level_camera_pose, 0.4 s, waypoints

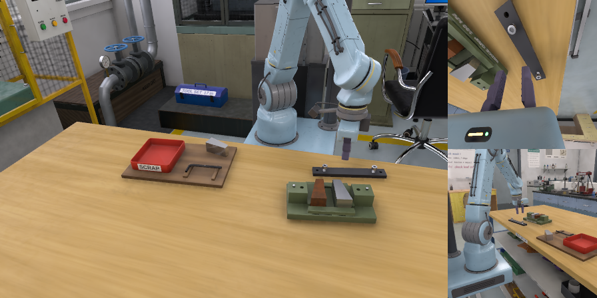R 281 468 708, -1 100 -8, 40 8 91, 29. Camera 549, -4 53 84, 100 7 0
R570617427499600492540508591029

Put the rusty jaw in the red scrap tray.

R560615415496595469591517539029
